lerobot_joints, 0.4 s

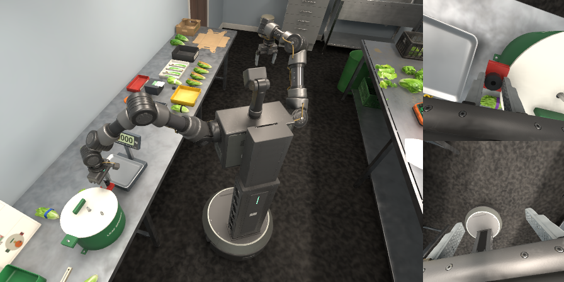R joints 144 11 -146 66 -84 63 120, 564 -285 363, 0 0 -100, 0 -100 0, 110. L joints 16 143 -97 96 -17 45 135, -20 754 174, 0 0 -100, -89 46 0, 30. Torso joints 637. Base. Camera -753 446 1146, 66 -19 -73, -26 -97 2
{"right_j1.pos": 143.7, "right_j2.pos": 10.5, "right_j3.pos": -145.9, "right_j4.pos": 65.7, "right_j5.pos": -84.3, "right_j6.pos": 62.9, "right_j7.pos": 120.4, "right_grip.pos": 100, "left_j1.pos": 16.3, "left_j2.pos": 143.2, "left_j3.pos": -97.2, "left_j4.pos": 95.8, "left_j5.pos": -16.6, "left_j6.pos": 44.7, "left_j7.pos": 134.6, "left_grip.pos": 28, "t1.pos": 636.7, "forward.pos": 0.0, "left.pos": 0.0, "turn_left.pos": 0.0}

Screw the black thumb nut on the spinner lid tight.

{"right_j1.pos": 143.7, "right_j2.pos": 10.5, "right_j3.pos": -145.9, "right_j4.pos": 65.7, "right_j5.pos": -84.2, "right_j6.pos": 62.9, "right_j7.pos": 120.4, "right_grip.pos": 100, "left_j1.pos": 16.2, "left_j2.pos": 143.2, "left_j3.pos": -97.2, "left_j4.pos": 95.8, "left_j5.pos": -16.5, "left_j6.pos": 44.7, "left_j7.pos": 134.6, "left_grip.pos": 0, "t1.pos": 636.7, "forward.pos": -0.1, "left.pos": 0.0, "turn_left.pos": 0.0}
